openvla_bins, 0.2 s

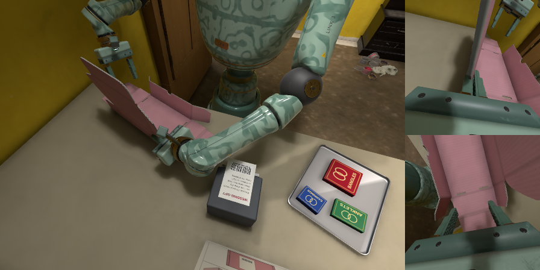R -291 -211 726, 20 81 55, -67 52 -53, 70. L -146 5 610, -69 -24 68, 62 -68 39, 2. Base. Camera 546, -3 -59 -81

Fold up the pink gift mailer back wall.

93 146 123 112 137 128 163 128 128 128 128 128 128 0 128 128 128
